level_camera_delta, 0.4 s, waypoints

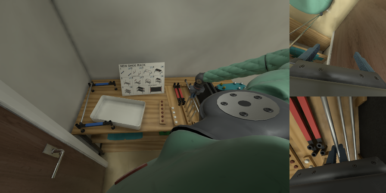R 418 759 633, 0 100 0, 100 0 4, 11. L -303 955 -183, -25 87 42, -90 -5 -44, 110. Base. Head -38 50. Camera 1652, 0 77 64, 100 0 0

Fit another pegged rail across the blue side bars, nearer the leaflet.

R497353499500500500489 L500500499 B500500500 E501500
